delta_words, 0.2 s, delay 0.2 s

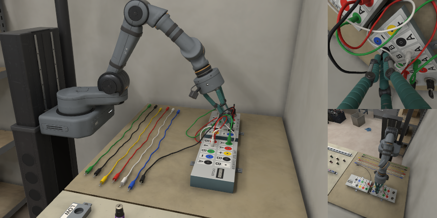R 251 435 1015, 49 86 -14, -84 51 20, 8. Base. Camera 1340, 0 36 93, 100 -1 0

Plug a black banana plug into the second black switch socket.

R down 4 tipaway 0 close 8 B500500500
